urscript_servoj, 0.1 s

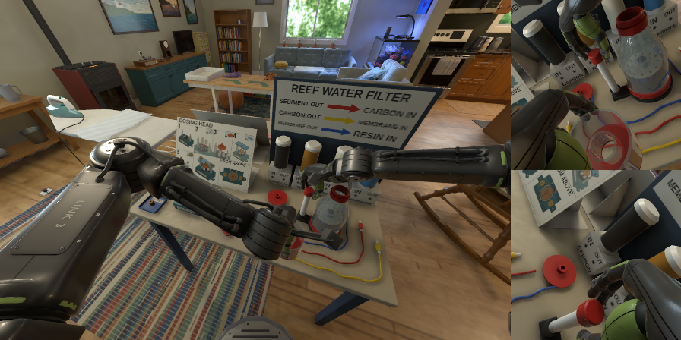R joints 115 50 -130 113 63 -40 57, 493 -201 175, 1 -1 -100, 93 35 0, 40, tips 15 19 124, 24 75 126, 6 74 125, -10 40 66, -21 39 59. L joints 91 8 -100 126 46 -83 112, 327 -102 179, -3 -16 -99, -97 24 -1, 84, tips 15 1 124, 24 -98 126, 6 -98 125, -10 -43 56, -22 -42 51. Torso joints 450. Base. Head 0 42. Camera 96 -14 628, 75 1 -66, 0 -100 -1
servoj([2.0020, 0.8705, -2.2609, 1.9791, 1.1046, -0.7010, 0.9900]) # right
rq_move(149) # right
set_thumb([0.015, 0.019, 0.124]) # right
set_index([0.024, 0.075, 0.126]) # right
set_middle([0.006, 0.074, 0.125]) # right
set_ring([-0.010, 0.040, 0.066]) # right
set_little([-0.021, 0.039, 0.059]) # right
servoj([1.5969, 0.1482, -1.7501, 2.1932, 0.8097, -1.4523, 1.9585]) # left
rq_move(32) # left
set_thumb([0.015, 0.001, 0.124]) # left
set_index([0.024, -0.098, 0.126]) # left
set_middle([0.006, -0.098, 0.125]) # left
set_ring([-0.010, -0.043, 0.056]) # left
set_little([-0.022, -0.042, 0.051]) # left
set_torso([0.450])
set_base([0.000, 0.000, 0.0000])
set_head([-0.0015, 0.7325])

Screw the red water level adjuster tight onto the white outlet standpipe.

servoj([2.0398, 0.8791, -2.3184, 1.9052, 1.4045, -0.5355, 0.5056]) # right
rq_move(147) # right
servoj([1.5993, 0.1491, -1.7470, 2.1941, 0.8138, -1.4533, 1.9572]) # left
rq_move(72) # left
set_thumb([0.016, -0.014, 0.125]) # left
set_index([0.024, -0.090, 0.127]) # left
set_middle([0.006, -0.092, 0.125]) # left
set_ring([-0.010, -0.042, 0.057]) # left
set_little([-0.021, -0.042, 0.051]) # left
set_torso([0.449])
set_base([0.000, 0.000, -0.0003])
